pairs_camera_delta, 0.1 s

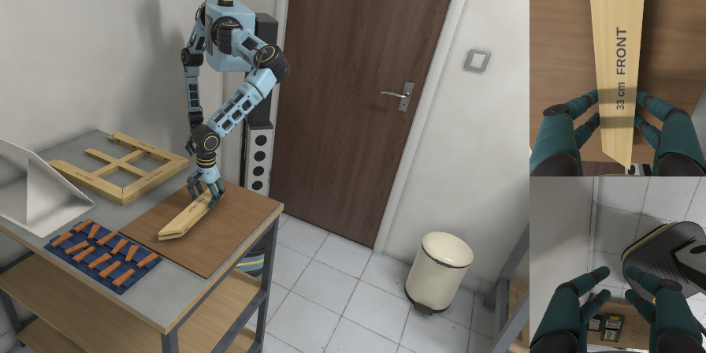R -388 -131 2148, -8 84 53, 94 24 -24, 20, tips 19 -18 131, 19 18 131, -19 18 131, -19 -18 131. L -192 73 1245, -8 84 53, -89 -29 34, 39, tips 19 27 130, 19 -28 131, -19 -28 131, -19 27 131. Base. Camera 1634, 8 -84 -53

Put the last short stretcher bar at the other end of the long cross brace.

R: position x=+0 y=+0 z=+0 grip=+1 thumb thumb_x=+0 thumb_y=+0 thumb_z=+0 index index_x=+0 index_y=+0 index_z=+0 middle middle_x=+0 middle_y=+0 middle_z=+0 ring ring_x=+0 ring_y=+0 ring_z=+0 | L: position x=+3 y=-28 z=-18 rotation rx=-0.1 ry=+0.0 rz=+0.0 grip=-15 thumb thumb_x=+0 thumb_y=-18 thumb_z=-6 index index_x=+0 index_y=+31 index_z=-12 middle middle_x=+0 middle_y=+31 middle_z=-12 ring ring_x=+0 ring_y=-30 ring_z=-12 | base forward=+0 left=+0 turn_left=+0.0
